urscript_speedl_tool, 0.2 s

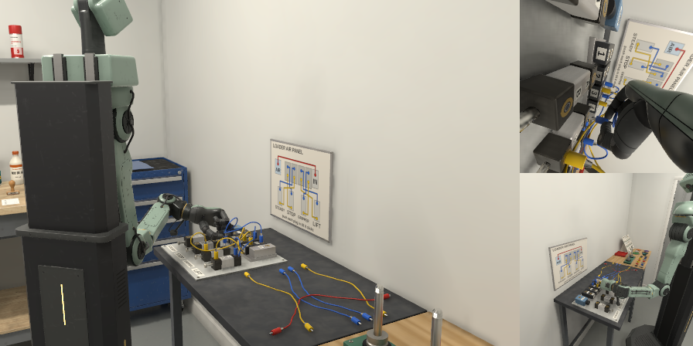R -124 573 1737, 59 40 -70, 78 -7 62, 0, tips 22 42 129, 24 68 131, 8 54 75, -14 52 67. Base. Camera 651, 0 19 98, 100 0 0

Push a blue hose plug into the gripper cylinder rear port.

speedl(in_tool([0.027, -0.007, 0.012, -0.03, -0.02, 0.05]), a=5)
rq_move(254)
set_thumb([0.000, 0.000, 0.000])
set_index([0.000, 0.000, 0.000])
set_middle([0.000, 0.000, 0.000])
set_ring([0.000, 0.000, 0.000])
set_base([0.000, 0.000, 0.00])
